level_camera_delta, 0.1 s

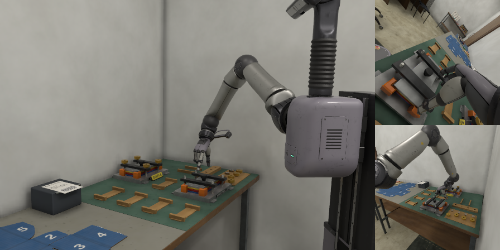R 71 371 1338, 2 100 -5, -49 -3 -87, 60, tips 13 -10 103, 13 89 104, 5 37 63, -8 34 55. Base. Camera 1307, 0 15 99, 100 -2 0

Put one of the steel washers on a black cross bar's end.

R500500500500500500495t500505501i499493501m500500500r500500500
